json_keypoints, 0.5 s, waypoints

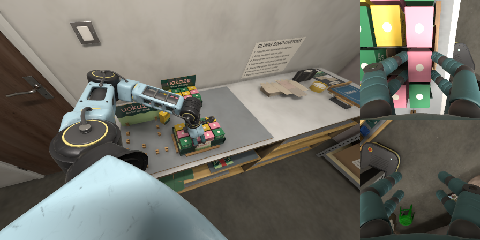R 403 -390 238, 0 0 -100, 45 -89 0, 58, tips 19 -37 131, 19 37 131, -19 38 131, -19 -37 131. L 395 206 97, 19 -10 -98, -50 -86 -1, 34, tips 19 24 131, 19 -26 131, -19 -25 131, -19 25 131. Base. Head 43 50. Camera 109 52 613, 47 44 -77, 68 -73 0
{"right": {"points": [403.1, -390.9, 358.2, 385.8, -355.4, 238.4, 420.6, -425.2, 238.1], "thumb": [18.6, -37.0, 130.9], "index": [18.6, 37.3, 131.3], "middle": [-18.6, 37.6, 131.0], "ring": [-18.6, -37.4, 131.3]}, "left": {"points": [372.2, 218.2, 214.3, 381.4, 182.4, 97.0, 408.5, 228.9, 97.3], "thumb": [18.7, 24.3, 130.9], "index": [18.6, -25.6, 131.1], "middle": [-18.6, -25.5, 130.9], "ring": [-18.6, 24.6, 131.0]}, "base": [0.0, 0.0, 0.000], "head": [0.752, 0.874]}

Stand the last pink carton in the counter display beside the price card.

{"right": {"points": [403.1, -390.9, 358.1, 385.8, -355.4, 238.2, 420.7, -425.3, 238.0], "thumb": [18.6, -37.5, 130.9], "index": [18.6, 38.1, 130.8], "middle": [-18.6, 37.7, 130.7], "ring": [-18.6, -38.0, 131.3]}, "left": {"points": [371.5, 218.3, 214.1, 378.2, 178.2, 96.8, 410.4, 233.2, 97.2], "thumb": [18.7, 30.1, 130.8], "index": [18.6, -32.0, 131.2], "middle": [-18.6, -31.6, 131.0], "ring": [-18.6, 30.5, 131.1]}, "base": [0.0, 0.1, 0.000], "head": [0.751, 0.874]}
